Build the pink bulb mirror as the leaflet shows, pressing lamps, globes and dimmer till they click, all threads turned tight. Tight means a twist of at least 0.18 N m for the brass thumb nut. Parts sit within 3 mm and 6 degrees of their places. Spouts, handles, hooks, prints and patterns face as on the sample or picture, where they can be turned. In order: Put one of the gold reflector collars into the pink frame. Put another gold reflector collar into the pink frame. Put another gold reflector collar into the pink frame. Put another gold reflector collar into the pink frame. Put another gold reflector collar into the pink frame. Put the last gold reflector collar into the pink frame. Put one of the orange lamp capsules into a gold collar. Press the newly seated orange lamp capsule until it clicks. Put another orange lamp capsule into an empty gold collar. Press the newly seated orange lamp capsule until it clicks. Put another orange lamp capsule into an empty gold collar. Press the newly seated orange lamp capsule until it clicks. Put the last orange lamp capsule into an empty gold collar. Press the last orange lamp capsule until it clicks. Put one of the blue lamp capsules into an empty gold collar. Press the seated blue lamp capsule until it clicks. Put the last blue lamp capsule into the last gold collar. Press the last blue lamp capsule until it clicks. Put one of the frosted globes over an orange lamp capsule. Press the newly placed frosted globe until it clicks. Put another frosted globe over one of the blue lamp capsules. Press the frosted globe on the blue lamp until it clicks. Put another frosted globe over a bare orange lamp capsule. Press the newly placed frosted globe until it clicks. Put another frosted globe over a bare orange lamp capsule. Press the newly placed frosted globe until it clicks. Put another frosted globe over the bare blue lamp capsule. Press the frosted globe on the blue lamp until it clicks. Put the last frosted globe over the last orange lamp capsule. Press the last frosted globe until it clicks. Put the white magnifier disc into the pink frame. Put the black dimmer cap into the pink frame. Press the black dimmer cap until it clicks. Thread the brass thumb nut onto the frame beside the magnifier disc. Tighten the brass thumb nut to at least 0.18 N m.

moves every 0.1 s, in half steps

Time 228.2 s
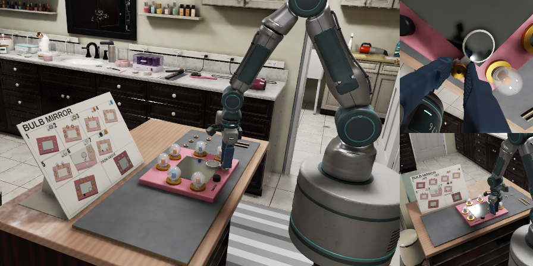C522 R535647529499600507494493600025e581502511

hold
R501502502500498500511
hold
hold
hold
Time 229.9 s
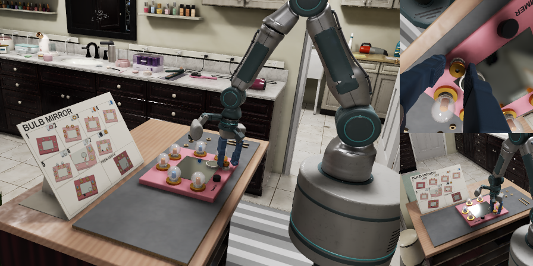C522 R532646525493600498406493466036e582501512

R512500487500386500500
R512502490500384500500
R515502493500384500500
R517502496500386500500
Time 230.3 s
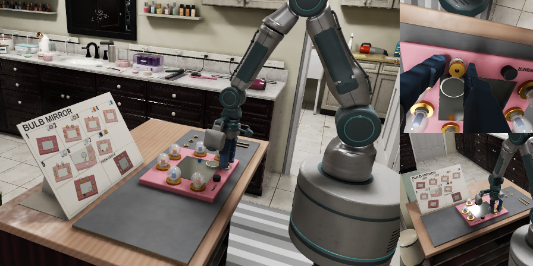C522 R534646522497600494461493408036e581502512

R517500498500386500500
R520500502500386500500
R517502504502386499500
R516502507502386499500
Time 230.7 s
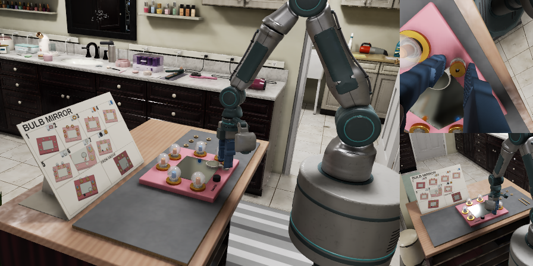C522 R537646523503600493541493409036e581502512

R513502510502386499500
R513502512500386500500
R510500512500386500500
R507500515502386499500
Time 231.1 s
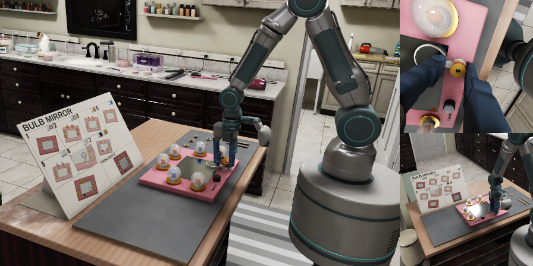C522 R539646525506600497595493468036e581502512

R505500515503386500500
R500502516503386500500
R497502515500386500500
R493502514500386500500
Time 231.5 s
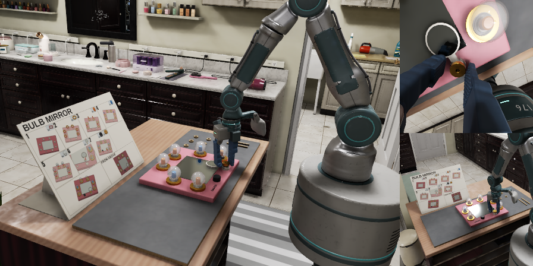C522 R539646528506600503588493548036e581502512

R492502509501400502500
R494502502503420500500
R497502500503450500483
R498502501500478500500
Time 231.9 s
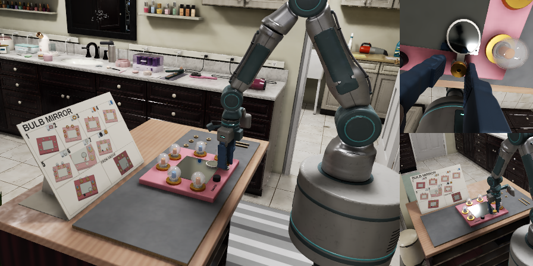C522 R537647529504600507546492588035e581502511

hold
hold
hold
R498502501500502503500
R498502501500502503490
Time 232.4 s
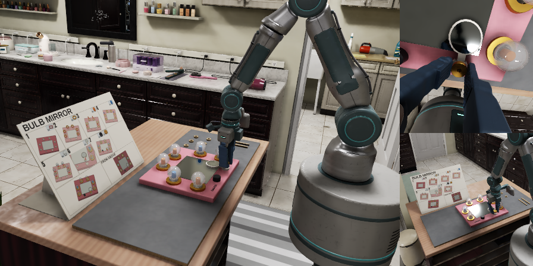C522 R537647529504600507544492590025e581502511

hold
hold
hold
hold
R503502500500524503500
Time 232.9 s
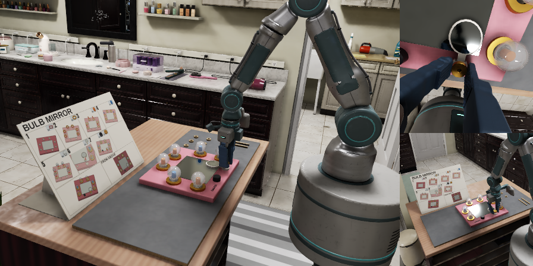C522 R537647529504600507544492590025e581502511

R504502499500552503500
R507502496500582503500
R509502492500604503500
R508502491500616503500
